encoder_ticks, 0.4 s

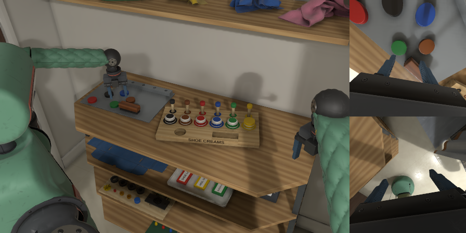R joints 70 48 -52 107 -97 115 -128, 752 -288 1080, 0 0 -100, 0 -100 0, 110. L joints 77 93 -89 109 87 -78 80, 571 687 875, 1 0 -100, 90 -44 1, 63. Torso joints 638. Camera 101 -636 1773, 41 68 -61, 84 -54 -5
2849,2596,1458,3260,945,3362,595,110,2926,3104,1041,3283,3033,1158,2958,63,638

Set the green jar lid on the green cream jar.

2849,2596,1458,3258,945,3361,594,110,2893,3123,1024,3266,3028,1206,2924,63,638
